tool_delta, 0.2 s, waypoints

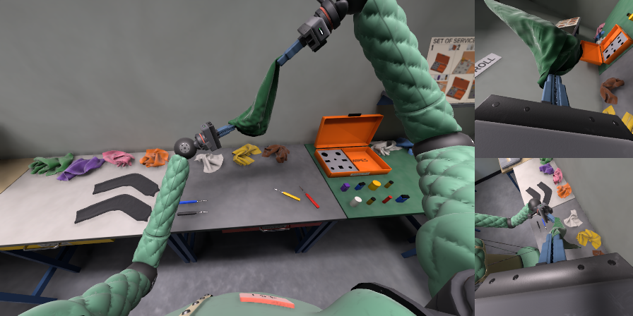R 136 125 555, -70 71 9, 12 0 99, 2. L -26 379 573, 87 -17 46, 22 97 -5, 2. Base. Head -5 44. Camera 1582, 0 70 71, 100 0 0

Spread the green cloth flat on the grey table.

R404515516501522500502 L497444472478488465498 B500500500
